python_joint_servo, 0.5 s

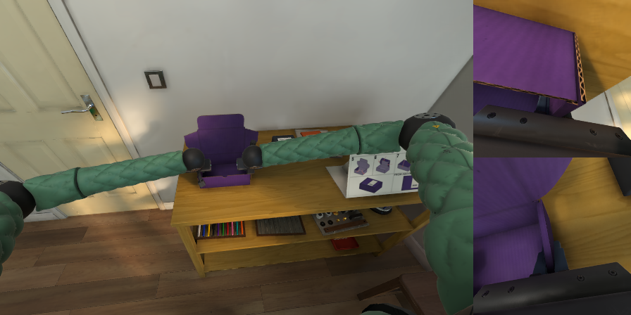R joints 81 43 -108 116 38 -68 90, 746 -138 827, 54 -1 -84, -2 -100 0, 9. L joints 65 40 -87 113 35 -77 78, 760 87 827, 54 -1 -84, 2 100 0, 9. Torso joints 698. Camera 145 -11 1463, 73 -9 -68, -12 -99 0
right.servo_j([1.421, 0.752, -1.881, 2.026, 0.670, -1.190, 1.576])
right.gripper.move(0.009)
left.servo_j([1.135, 0.690, -1.525, 1.971, 0.608, -1.337, 1.360])
left.gripper.move(0.009)
torso.move(0.698)

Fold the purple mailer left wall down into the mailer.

right.servo_j([1.426, 0.726, -1.879, 1.979, 0.680, -1.178, 1.569])
right.gripper.move(0.030)
left.servo_j([1.146, 0.692, -1.525, 1.935, 0.616, -1.306, 1.339])
left.gripper.move(0.032)
torso.move(0.697)
